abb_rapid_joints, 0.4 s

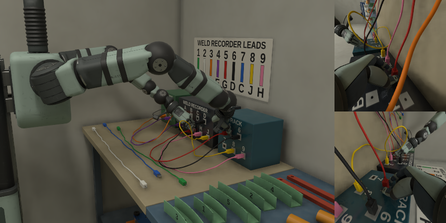R joints 111 26 13 63 -33 -29 -109, 672 -216 110, 61 5 -79, -7 100 0, 4, tips 15 27 104, 14 51 106, 6 38 53, -8 36 47. L joints 103 10 27 68 -15 -6 -109, 668 42 47, 63 0 -77, 0 100 0, 4, tips 14 -29 104, 14 -53 106, 5 -38 52, -8 -36 47. Torso joints 763. Base. Camera -27 -1123 466, 43 87 -24, 90 -44 0
T_ROB_R: MoveAbsJ [110.8,25.7,12.8,63.0,-33.1,-29.1,-108.6], vmax, fine, tool0;
T_ROB_R: g_MoveTo 4.4;
T_ROB_R: Set_thumb [15.3,27.4,103.7];
T_ROB_R: Set_index [13.7,51.3,106.5];
T_ROB_R: Set_middle [5.7,37.6,52.6];
T_ROB_R: Set_ring [-8.3,35.9,47.1];
T_ROB_L: MoveAbsJ [103.1,9.7,26.7,68.4,-15.3,-6.4,-108.8], vmax, fine, tool0;
T_ROB_L: g_MoveTo 3.9;
T_ROB_L: Set_thumb [14.4,-28.6,104.0];
T_ROB_L: Set_index [13.8,-52.7,106.3];
T_ROB_L: Set_middle [5.5,-37.6,52.3];
T_ROB_L: Set_ring [-8.4,-36.3,46.6];
Set_torso [763.2];
Set_base [0.0,0.0,0.0];

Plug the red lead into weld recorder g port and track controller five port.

T_ROB_R: MoveAbsJ [125.0,27.1,6.0,81.9,-30.6,-21.0,-110.0], vmax, fine, tool0;
T_ROB_R: g_MoveTo 14.5;
T_ROB_R: Set_thumb [13.9,20.2,103.7];
T_ROB_R: Set_index [13.2,59.0,105.0];
T_ROB_R: Set_middle [5.7,37.1,55.6];
T_ROB_R: Set_ring [-8.3,34.9,50.1];
T_ROB_L: MoveAbsJ [113.9,13.9,27.6,85.1,-12.0,-1.0,-109.7], vmax, fine, tool0;
T_ROB_L: g_MoveTo 12.9;
T_ROB_L: Set_thumb [12.9,-21.5,104.0];
T_ROB_L: Set_index [12.5,-58.4,105.4];
T_ROB_L: Set_middle [5.5,-36.6,54.8];
T_ROB_L: Set_ring [-8.4,-34.8,50.1];
Set_base [0.2,0.0,0.0];
